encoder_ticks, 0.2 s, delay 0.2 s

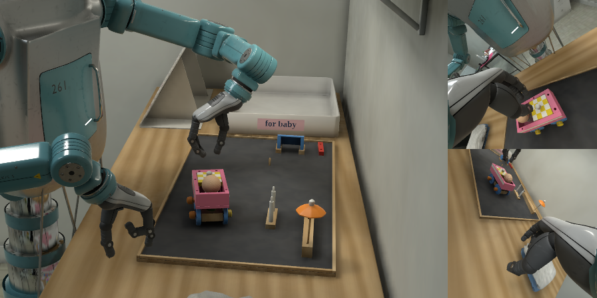R joints 26 61 -26 111 79 -63 -27, 433 -279 132, 0 0 -100, 57 82 0, 39, tips 15 9 124, 15 84 126, 6 44 74. L joints 73 35 -72 90 108 -91 -87, 410 129 166, 1 -3 -100, 76 65 -1, 20, tips 15 -29 124, 24 -64 125, 6 -64 126. Torso joints 330. Base. Camera 1045 -1313 791, -36 86 -37, 92 39 1
2338,2736,1756,3315,2946,1331,1745,39,15,9,124,15,84,126,6,44,74,2874,2448,1229,3077,3280,1017,1057,20,15,-29,124,24,-64,125,6,-64,126,330,0,0,2048

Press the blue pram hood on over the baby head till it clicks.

2339,2736,1756,3316,2946,1330,1746,40,15,9,125,15,84,126,6,44,75,2871,2459,1234,3079,3286,1019,1064,27,15,-24,124,24,-70,125,6,-69,125,330,0,0,2048
